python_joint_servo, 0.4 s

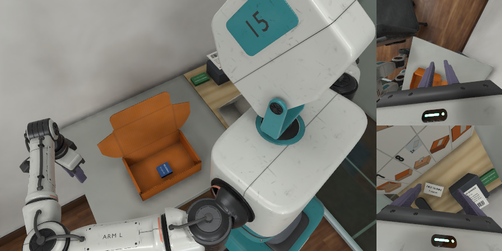R joints 83 69 -99 78 -89 74 -108, 470 -494 870, 1 1 -100, 89 45 2, 116. L joints 91 57 -93 85 91 -88 -47, 509 364 961, 0 0 -100, 97 26 0, 31. Torso joints 404. Base. Camera -67 376 1847, 43 -37 -82, -70 -71 -4
right.servo_j([1.445, 1.201, -1.723, 1.359, -1.550, 1.284, -1.886])
right.gripper.move(0.116)
left.servo_j([1.593, 0.990, -1.631, 1.489, 1.588, -1.530, -0.815])
left.gripper.move(0.031)
torso.move(0.404)
base.move(0.000, 0.000, 0.000)

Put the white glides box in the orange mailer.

right.servo_j([1.407, 1.176, -1.710, 1.161, -1.510, 1.280, -1.927])
